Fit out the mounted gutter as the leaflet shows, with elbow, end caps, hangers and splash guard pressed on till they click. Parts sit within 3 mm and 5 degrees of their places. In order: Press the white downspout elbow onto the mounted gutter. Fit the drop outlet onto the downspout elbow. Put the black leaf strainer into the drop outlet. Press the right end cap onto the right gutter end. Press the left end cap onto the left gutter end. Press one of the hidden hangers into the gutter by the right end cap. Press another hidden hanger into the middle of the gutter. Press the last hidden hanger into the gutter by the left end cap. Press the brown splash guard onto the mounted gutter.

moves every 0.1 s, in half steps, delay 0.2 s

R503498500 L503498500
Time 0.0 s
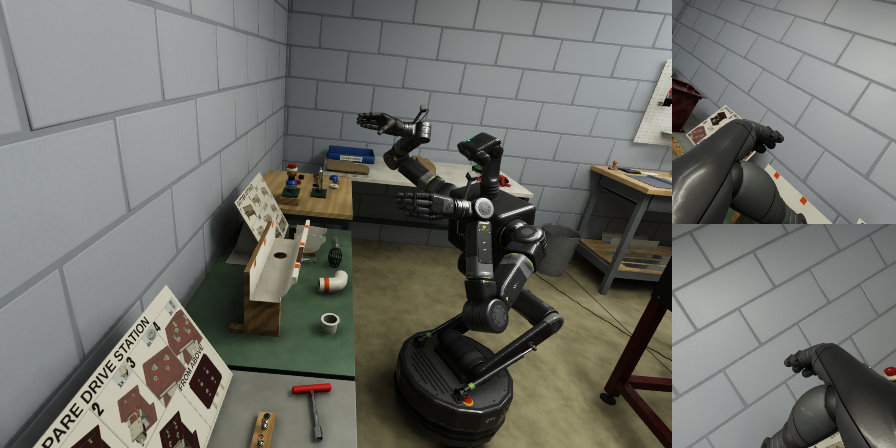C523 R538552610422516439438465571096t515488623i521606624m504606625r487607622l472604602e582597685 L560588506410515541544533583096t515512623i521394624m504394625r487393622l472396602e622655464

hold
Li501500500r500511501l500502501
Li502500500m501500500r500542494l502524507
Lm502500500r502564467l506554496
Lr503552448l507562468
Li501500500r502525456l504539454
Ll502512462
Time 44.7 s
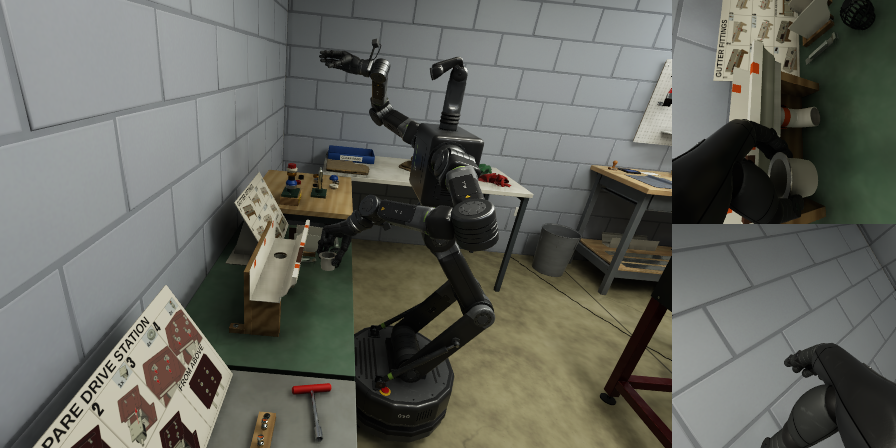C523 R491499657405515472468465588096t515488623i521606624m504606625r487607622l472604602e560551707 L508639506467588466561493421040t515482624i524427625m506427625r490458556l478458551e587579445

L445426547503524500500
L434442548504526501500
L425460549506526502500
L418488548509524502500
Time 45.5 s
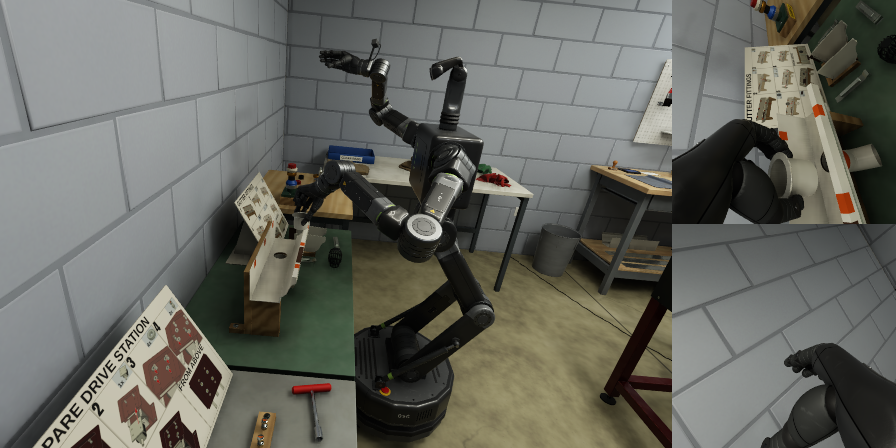C523 R491500657405516472468465588096t515488623i521606624m504606625r487607622l472604602e560551707 L481619526457589484532499405040t515482624i524427625m506427625r490458556l478458551e560597459

L460526518505506504500
L482512508
L496502502
hold
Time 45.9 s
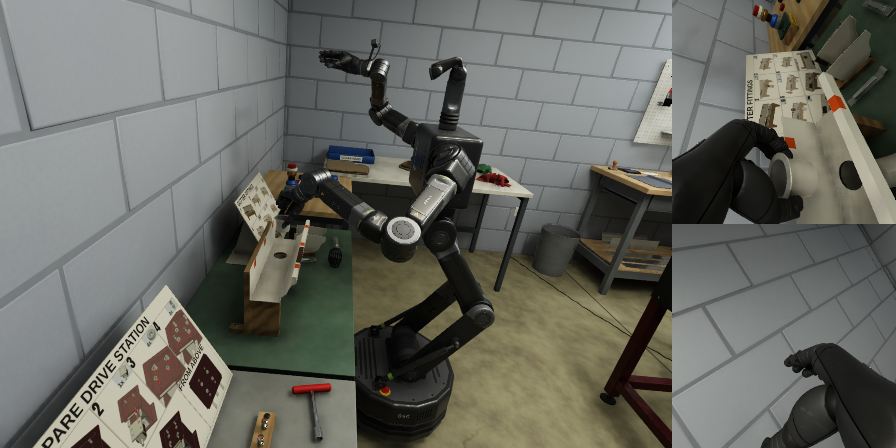C523 R490500657405516472468465588096t515488623i521606624m504606625r487607622l472604602e560551707 L468626533455589493524504403040t514482624i524428625m506427625r490458556l478458551e552603468

L503498497500500500500t502488498
hold
hold
hold
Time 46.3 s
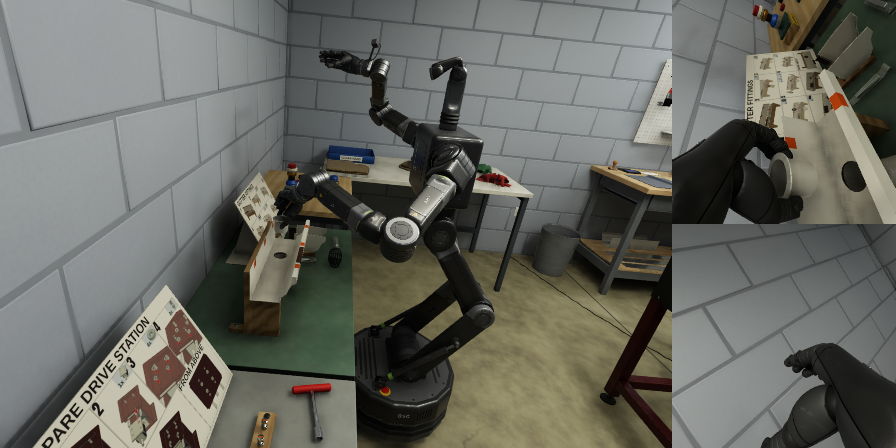C523 R490500657405516472468465588096t515488623i521606624m504606625r487607622l472604602e560551707 L467626533454588493523504403040t514482624i524428625m506427625r490458556l478458551e552603468

hold
L504496498
hold
hold
hold
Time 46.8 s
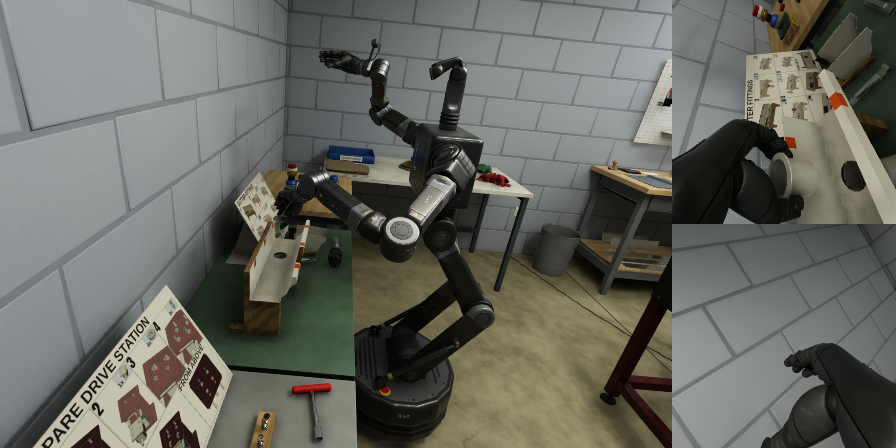C523 R490500657405516472468465588096t515488623i521606624m504606625r487607622l472604602e560551707 L467626533454589493523504403040t515482624i524427625m506427625r490458556l478458551e552603468

L501508498
L501518498
L502538501
L502554501
L502564501
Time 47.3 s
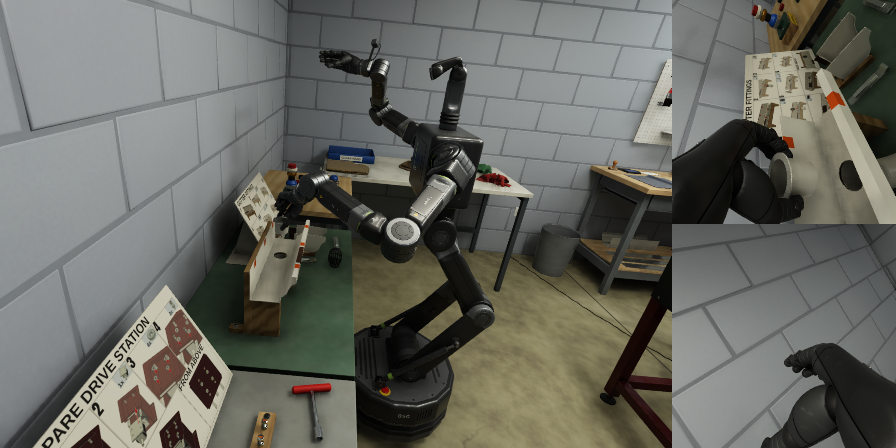C523 R490500657405516472468465588096t515488623i521606624m504606625r487607622l472604602e560551707 L468628533454589493523504403040t515482624i524427625m506427625r490458556l478458551e553603468

L502564501501500498500
L502558501
L500548500
L501534498
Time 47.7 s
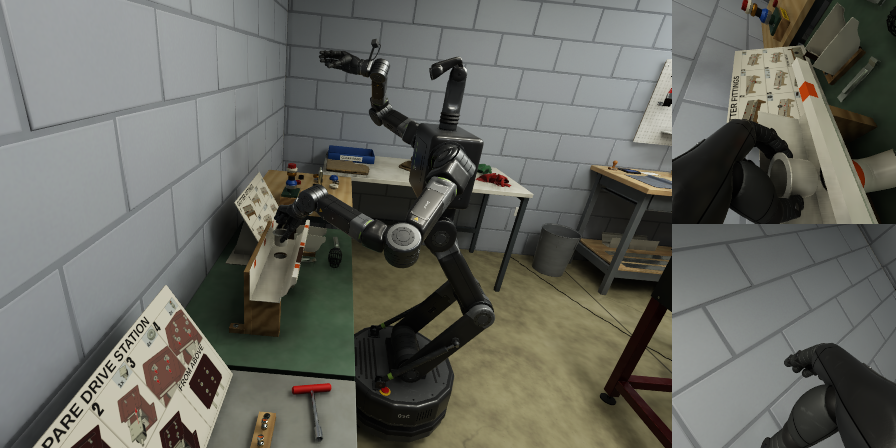C523 R490500657405516472468465588096t515488623i521606624m504606625r487607622l472604602e560551707 L468640533455589493523505403040t515482624i524427625m506427625r490458556l478458551e555608469

L503524500
L503518500
L502516501
L500514500
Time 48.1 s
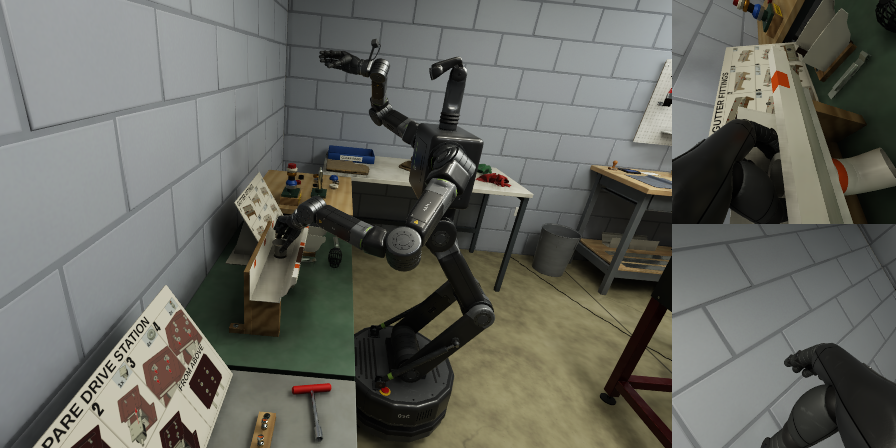C523 R490500657405516472468465588096t515488623i521606624m504606625r487607622l472604602e560551707 L468649533455589493524505403040t515482624i524427625m506427625r490458556l478458551e557611470

L503518500
L501520498
L503520497t504489499
L504514498
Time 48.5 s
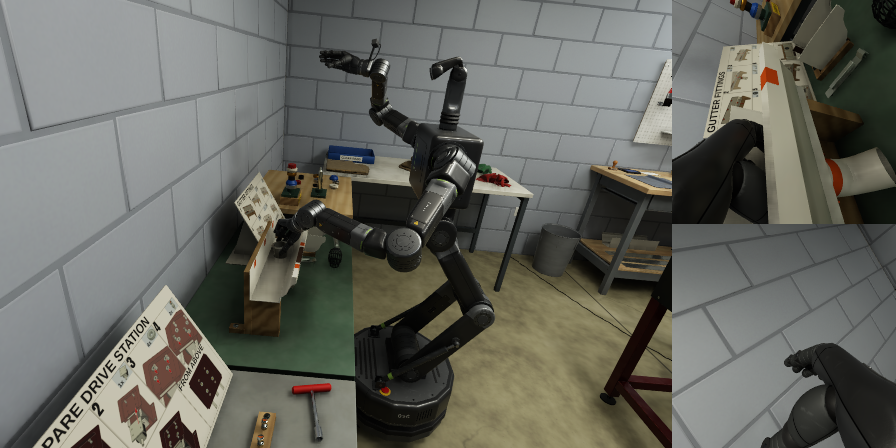C523 R491499657405515472468465588096t515488623i521606624m504606625r487607622l472604602e560551707 L467651534454589493523505403040t512482624i524428625m506426625r490458556l478458551e557612471

hold
hold
L506504500t506489499
R501498498 L506498500
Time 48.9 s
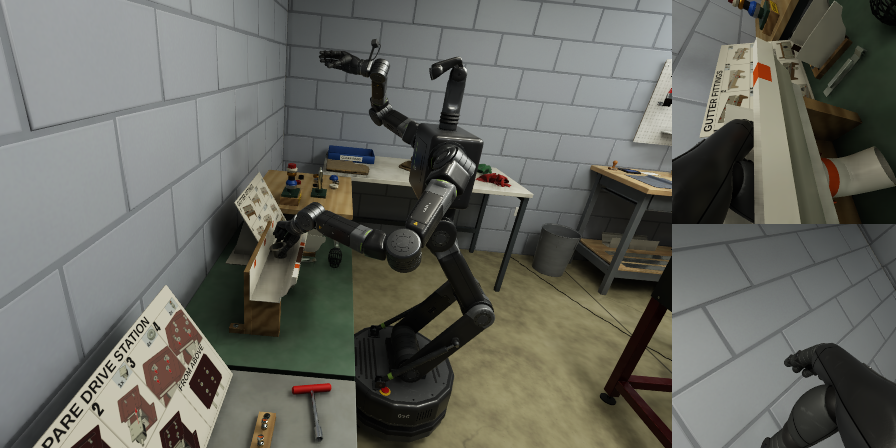C523 R490500657405516472468465588096t515488623i521606624m504606625r487607622l472604602e560551707 L467653534454589493523505403040t512482624i524428625m506426625r490458556l478458551e557613472

L504490498
L504482498
L504476498
L504470498
L501466498t499488498
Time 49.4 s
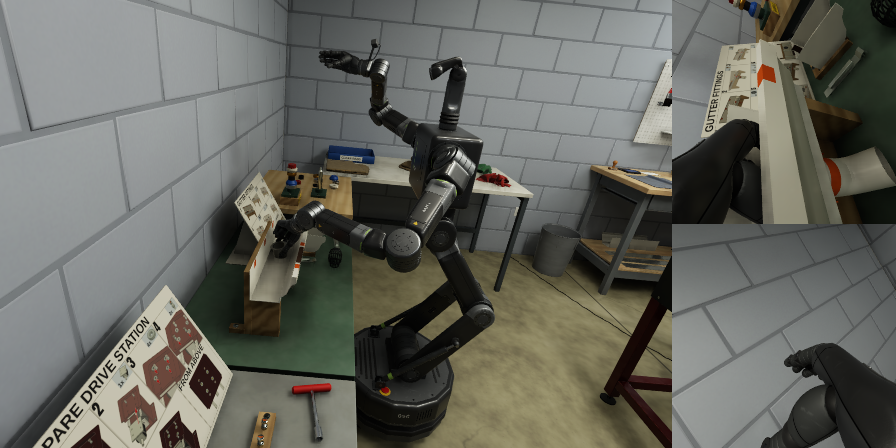C523 R490500657405516472468465588096t515488623i521606624m504606625r487607622l472604602e560551707 L467652534455589493523505403040t516483624i524428625m506427625r490458556l478458551e557612471

L500464500
L500460500
L500454500
L501448498
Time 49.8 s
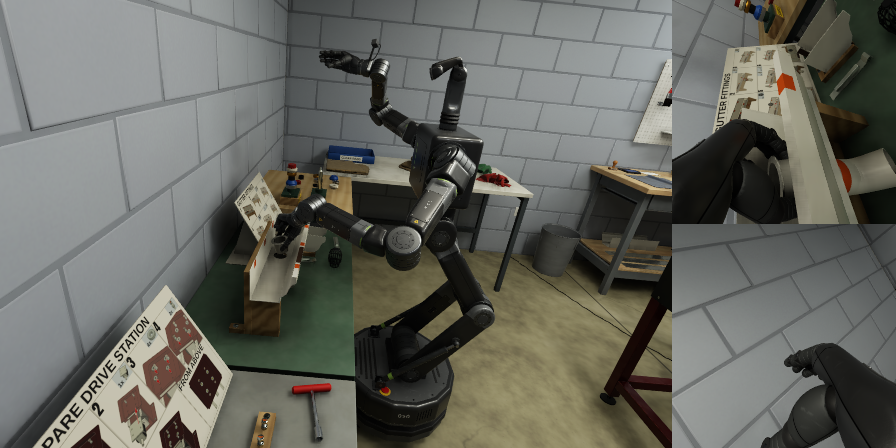C523 R490500657405515472468465588096t515488623i521606624m504606625r487607622l472604602e560551707 L468646533455589493523505403040t517483624i524428625m506428625r490458556l478458551e556610470

L501446498
L501444498
L503446500
L502456501t498488498
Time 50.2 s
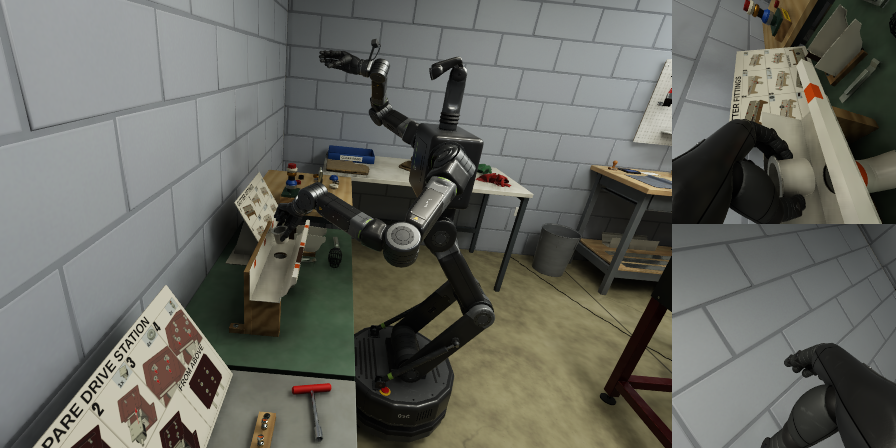C523 R490500657405516472468465588096t515488623i521606624m504606625r487607622l472604602e560551707 L467636533455589493524505403040t516483624i524428625m506428625r490458556l478458551e554606469

L502470501
L500484500
hold
hold
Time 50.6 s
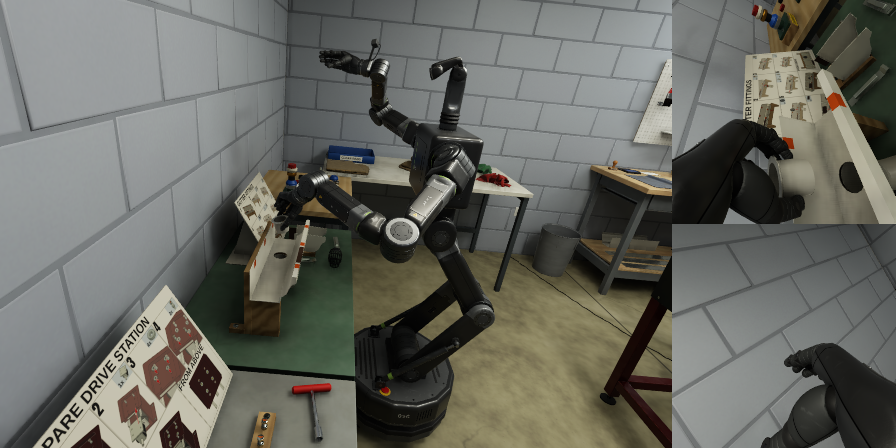C523 R490500657405516472468465588096t515488623i521606624m504606625r487607622l472604602e560551707 L467627534455589493523505403040t515483624i524428625m506427625r490458556l478458551e552603468

hold
L503502500499504502500
L504508498500510503500
L503516497502520507500
L504524495502530510500
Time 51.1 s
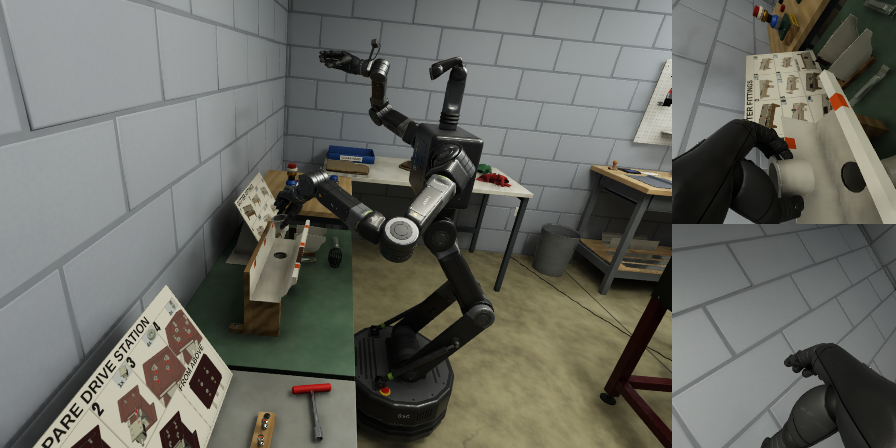C523 R490500657405516472468465588096t515488623i521606624m504606625r487607622l472604602e560551707 L467626533454589493523504403040t514483624i524428625m506427625r490458556l478458551e552603468

L505530494501536511500
L505532494501538511500
L504532495502538513500
L503532497501538514500
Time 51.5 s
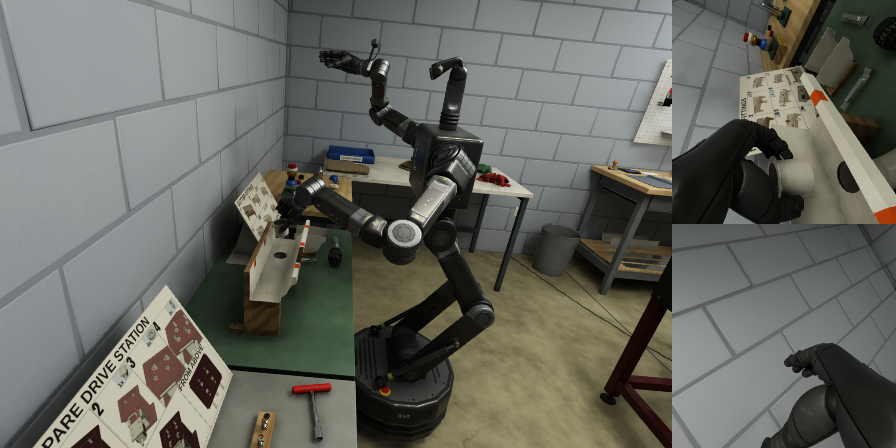C523 R490500657405516472468465588096t515488623i521606624m504606625r487607622l472604602e560551707 L468631533449586504503506400040t514483624i524428625m506427625r490458556l478458551e554605468

L503534497501538514500
L503532497502538513500
L502532494501538511500
L502532494501534511500
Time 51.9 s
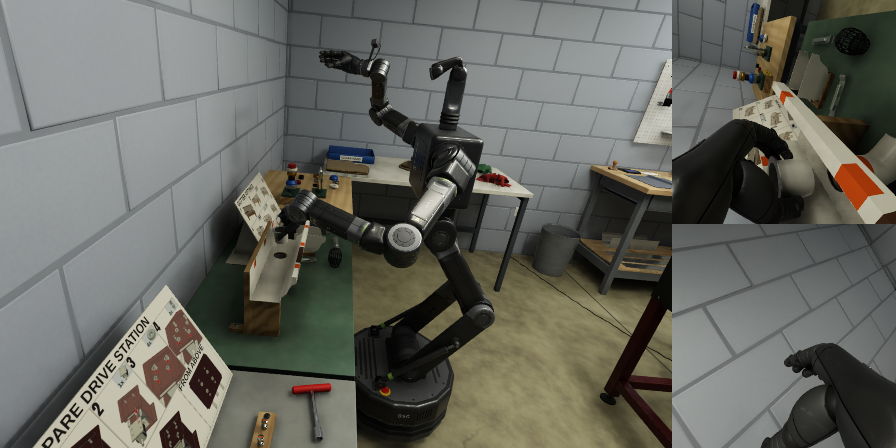C523 R490500657405516472468465588096t515488623i521606624m504606625r487607622l472604602e560551707 L468638533444581519476506403040t514483624i524428625m506427625r490458556l478458551e555608469

L503530497501522508500
L501530498499512504500
L501524498
L501518498
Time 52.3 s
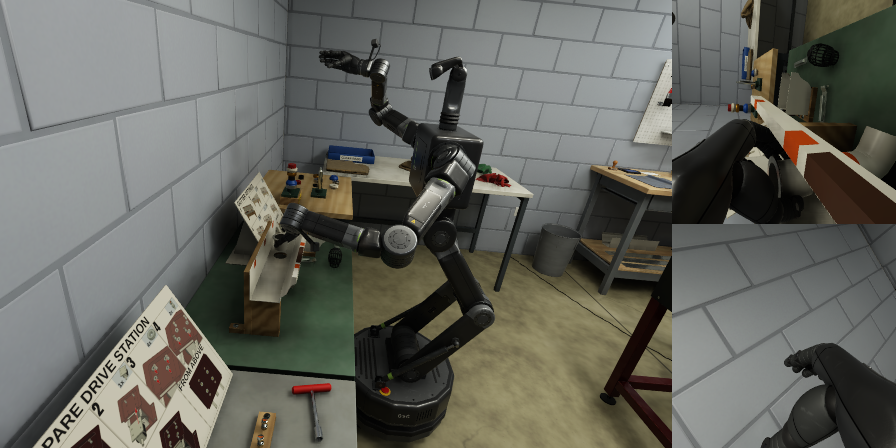C523 R490500657405516472468465588096t515488623i521606624m504606625r487607622l472604602e560551707 L468645533444576533454504411040t514483624i524428625m506427625r490458556l478458551e553611473

L504518501
L506520500
L508522499
L508522499
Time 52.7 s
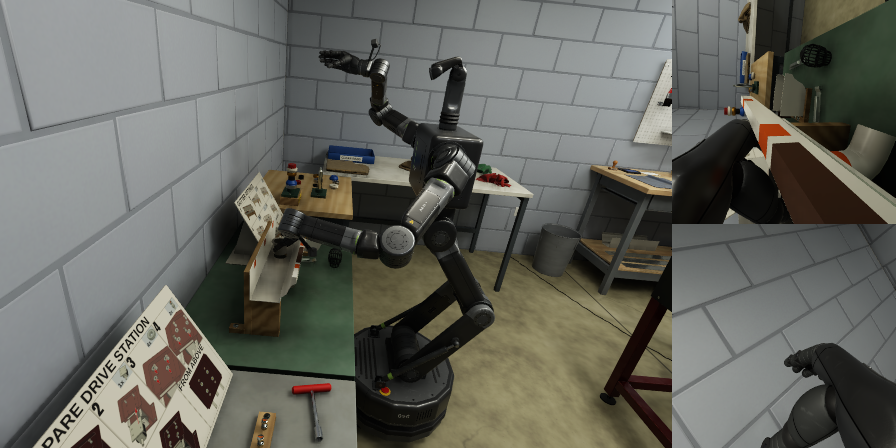C523 R490500657405516472468465588096t515488623i521606624m504606625r487607622l472604602e560551707 L467649533445577533452504412040t514483624i524428625m506427625r490458556l478458551e552612475

L511518499
L510514498t503488498m501506498
L510514498
hold
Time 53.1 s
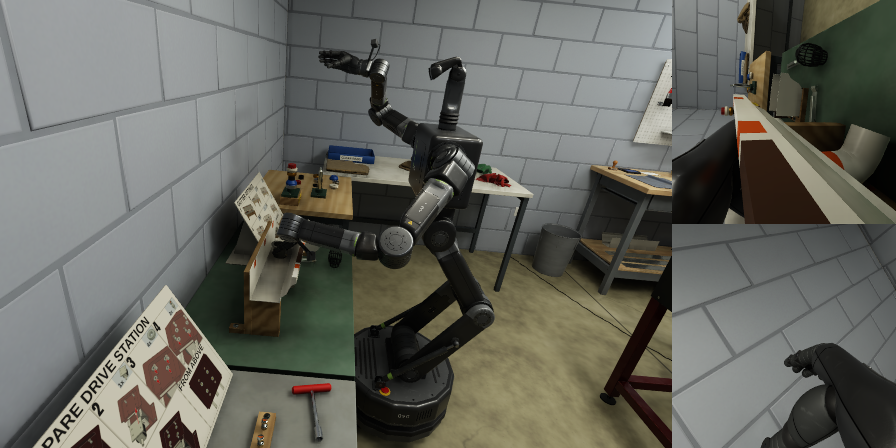C523 R490500657405516472468465588096t515488623i521606624m504606625r487607622l472604602e560551707 L467652533445577533452504412040t512482624i524428625m506427625r490458556l478458551e552613476

L506506500
hold
hold
L506500500
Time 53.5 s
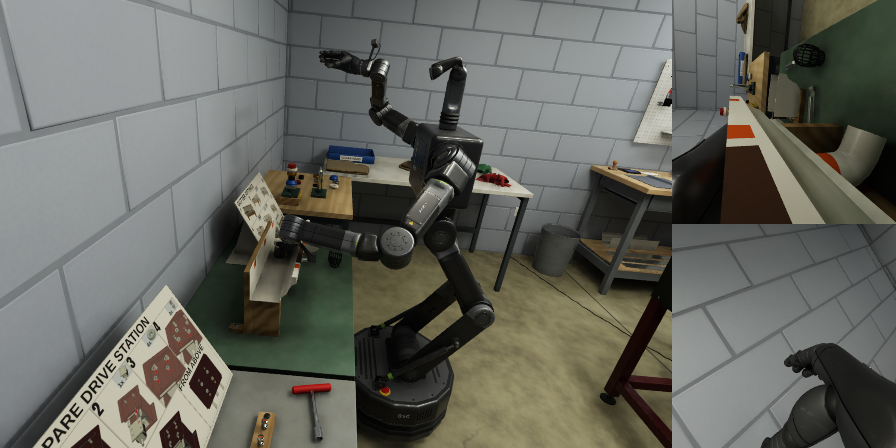C523 R490500657405516472468465588096t515488623i521606624m504606625r487607622l472604602e560551707 L468653533445577534452504412040t513482624i524428625m507426625r490458556l478458551e553613476

L506496500
L506488500t504489499i499504500m499508499
L506478500
L506470500e501486487
L508462499
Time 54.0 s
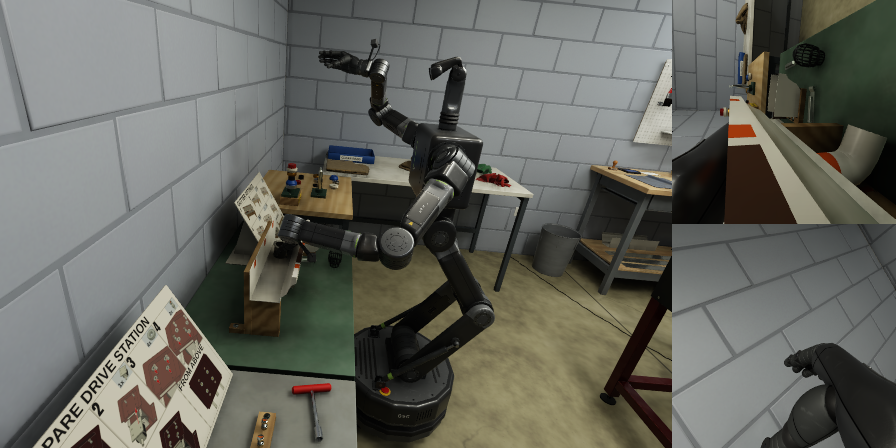C523 R490500657405516472468465588096t515488623i521606624m504606625r487607622l472604602e560551707 L468653533445577534452504413040t515482624i523428625m507426625r490458556l478458551e553613476

L511454499
L513456501t499488498m500506498
L503458500
L497456500
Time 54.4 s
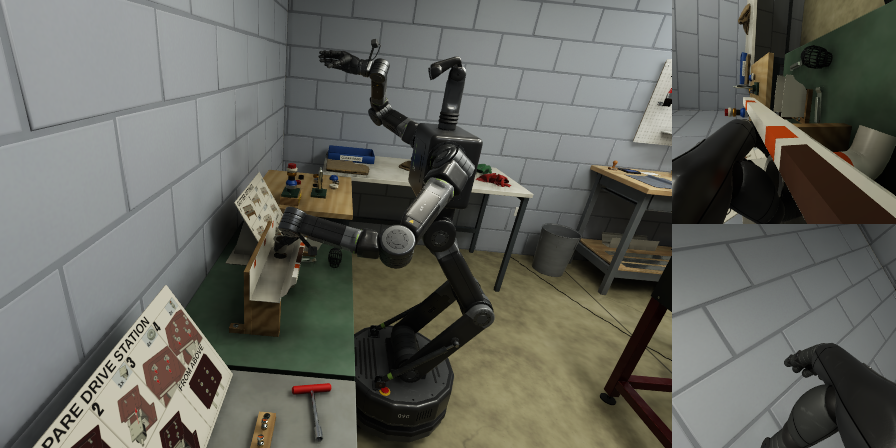C523 R491499657405515472468465588096t515488623i521606624m504606625r487607622l472604602e560551707 L468646533445576533452504412040t517483624i523428626m506428625r490458556l478458551e553611473

L496450499
L498446499
L503442500
L503444500
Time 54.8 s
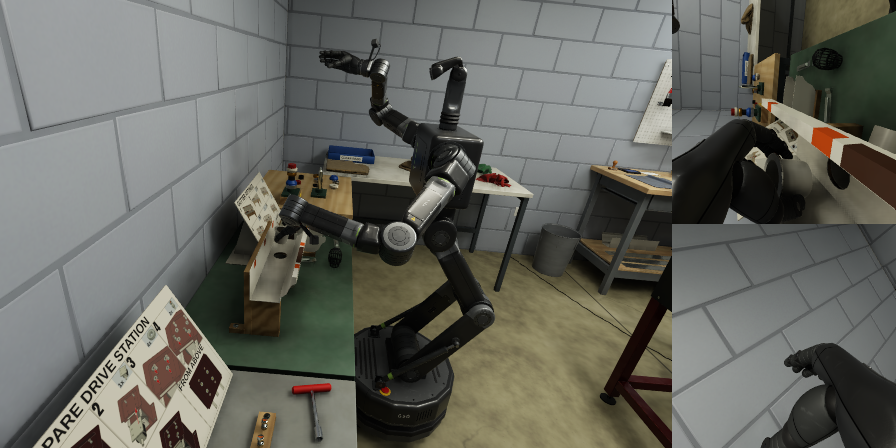C523 R490500657405516472468465588096t515488623i521606624m504606625r487607622l472604602e560551707 L468637533445576533452503412040t516483624i523428626m506427625r490458556l478458551e552608472

L503454500
L500470500t498488498
L502486501
L502494501
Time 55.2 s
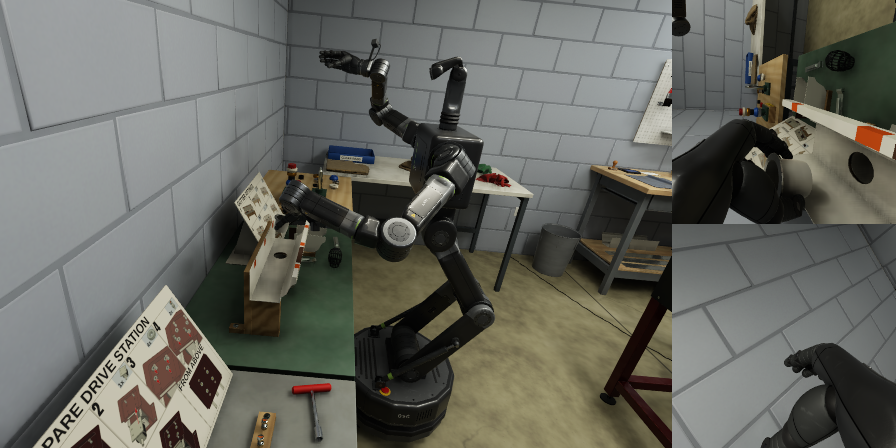C523 R490500657405516472468465588096t515488623i521606624m504606625r487607622l472604602e560551707 L468627533445576533452503412040t516483624i523428626m506427625r490458556l478458551e550604471

hold
hold
L501506498501500498500
L501518498500498494500
L500536500499494489500
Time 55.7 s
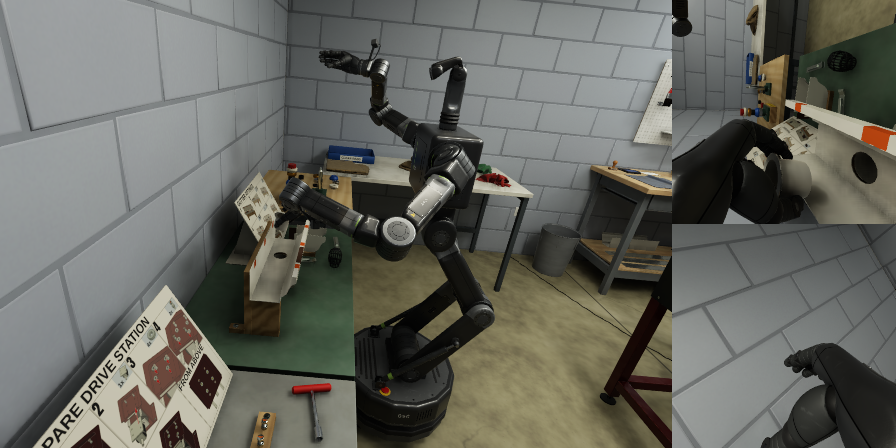C523 R490500657405516472468465588096t515488623i521606624m504606625r487607622l472604602e560551707 L468626533445576533452503412040t514482624i523428626m506427625r490458556l478458551e550604471

L499552502498492485500
L499562502497490482500e495510512
L499564502497490482500
L500558500499492486500
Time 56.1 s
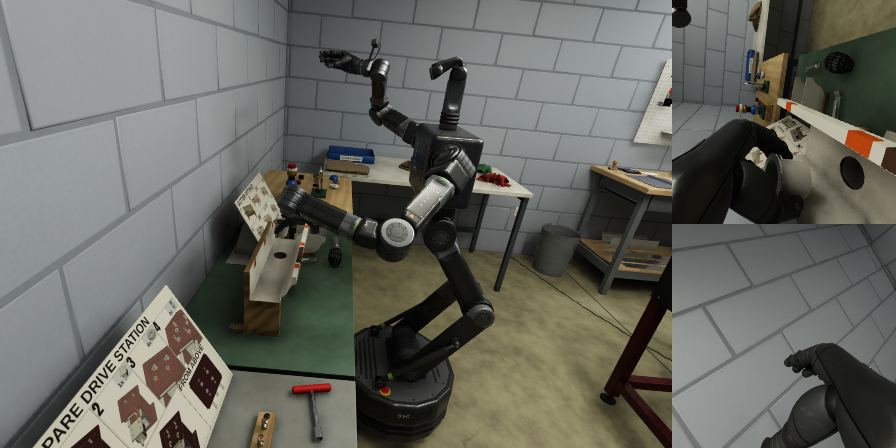C523 R490500657405516472468465588096t515488623i521606624m504606625r487607622l472604602e560551707 L468633533449580531455506411040t514482624i523428626m506427625r490458556l478458551e550606472

L500548500499494492500
L503534500
L503524500
L501518498500500500500
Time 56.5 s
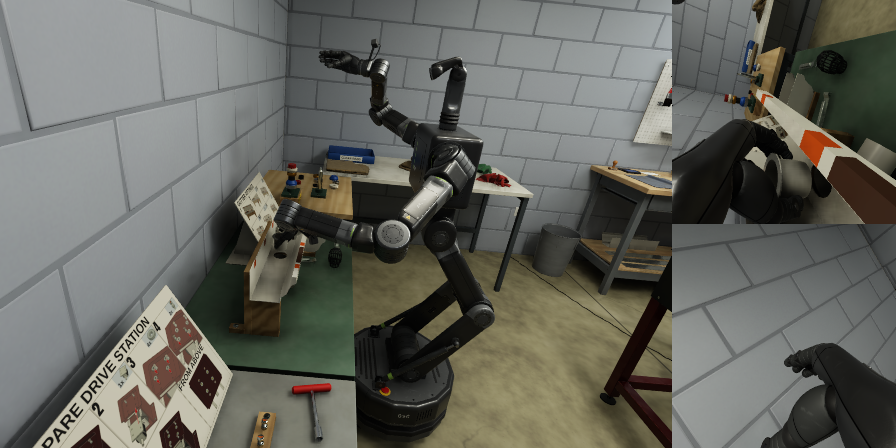C523 R490500657405516472468465588096t515488623i521606624m504606625r487607622l472604602e560551707 L468646533456586528462510408040t514482624i523428626m506427625r490458556l478458551e549608475

L501514498
L503514500
L502516501
L500514500
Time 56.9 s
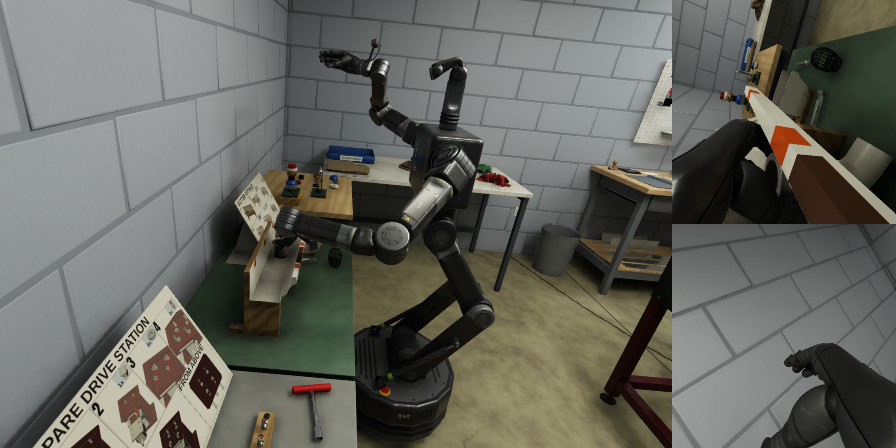C523 R490500657405516472468465588096t515488623i521606624m504606625r487607622l472604602e560551707 L468651533457586527462510408040t514482624i523428626m506427625r490458556l478458551e549610476

L500510500
L501504498
Lt501488499i500504499m500507498
L501500498
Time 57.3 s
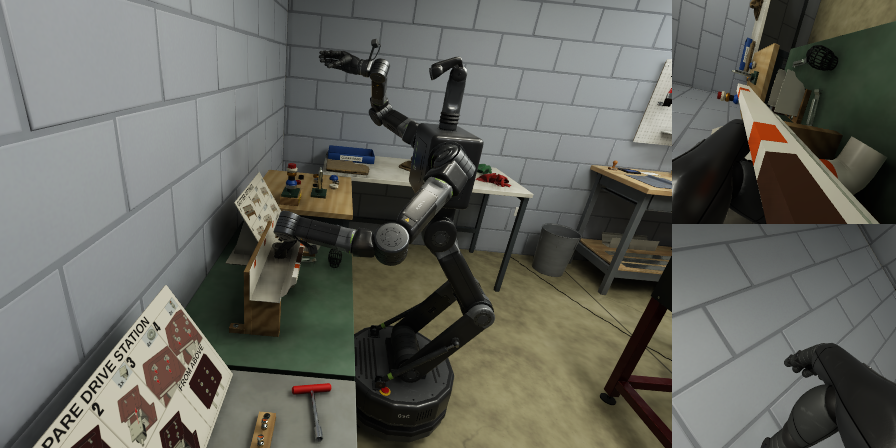C523 R490500657405516472468465588096t515488623i521606624m504606625r487607622l472604602e560551707 L468654533457586527462510408040t514482624i523428626m506427625r490458556l478458551e549611477

hold
hold
Lt501494499i500502500m500504499
Lt500500499i499500500m500501500
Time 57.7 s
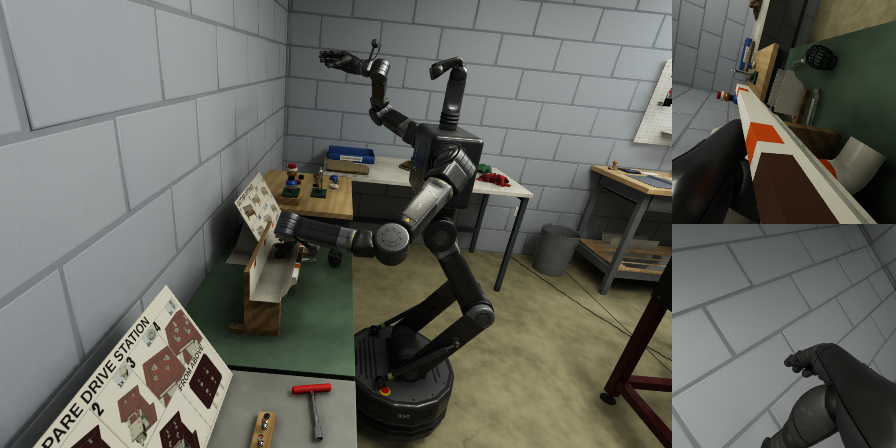C523 R490500657405515472468465588096t515488623i521606624m504606625r487607622l472604602e560551707 L468654533457586527462510408040t514482625i524428625m506427625r490458556l478458551e549611477

Lt500501500i500499500m500499500
Lt500502500i500498500m500498500
Lt501502501i500498500m500498500
Lt501503500i500497500m500498500
